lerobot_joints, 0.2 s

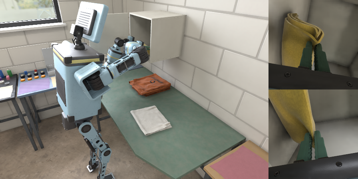R joints 116 8 -103 90 -153 83 9, 620 7 464, 98 -9 -18, 18 -2 98, 7. L joints 56 -4 -8 107 -1 -74 -87, 636 167 467, 98 -10 -19, 19 -3 98, 7. Torso joints 512. Base. Camera -317 -1141 950, 48 70 -52, 82 -57 -1
{"right_j1.pos": 116.4, "right_j2.pos": 7.6, "right_j3.pos": -102.9, "right_j4.pos": 90.1, "right_j5.pos": -153.0, "right_j6.pos": 82.7, "right_j7.pos": 9.1, "right_grip.pos": 7, "left_j1.pos": 55.5, "left_j2.pos": -3.7, "left_j3.pos": -7.8, "left_j4.pos": 106.5, "left_j5.pos": -1.4, "left_j6.pos": -74.4, "left_j7.pos": -86.6, "left_grip.pos": 6, "t1.pos": 511.6, "forward.pos": 0.0, "left.pos": 0.0, "turn_left.pos": 0.0}

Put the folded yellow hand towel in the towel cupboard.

{"right_j1.pos": 116.2, "right_j2.pos": 7.4, "right_j3.pos": -104.3, "right_j4.pos": 93.5, "right_j5.pos": -152.5, "right_j6.pos": 85.3, "right_j7.pos": 12.3, "right_grip.pos": 5, "left_j1.pos": 51.8, "left_j2.pos": -3.3, "left_j3.pos": -8.3, "left_j4.pos": 110.5, "left_j5.pos": -1.6, "left_j6.pos": -75.6, "left_j7.pos": -86.5, "left_grip.pos": 5, "t1.pos": 511.1, "forward.pos": 0.0, "left.pos": -0.1, "turn_left.pos": 0.0}
